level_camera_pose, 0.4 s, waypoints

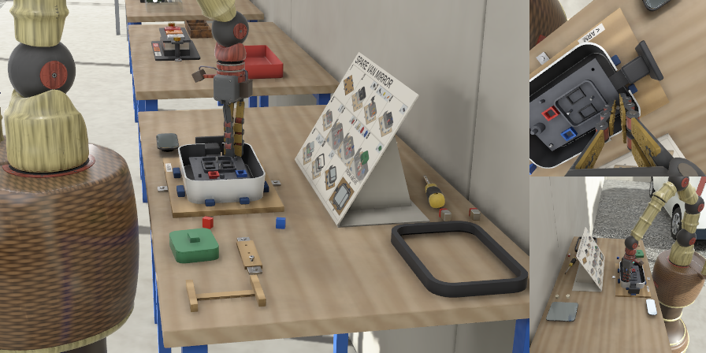R -73 598 1890, 0 100 -1, 34 0 94, 8. Base. Camera 658, 0 33 94, 100 -1 0
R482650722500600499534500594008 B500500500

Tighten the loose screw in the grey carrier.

R483650723500600500597500524005
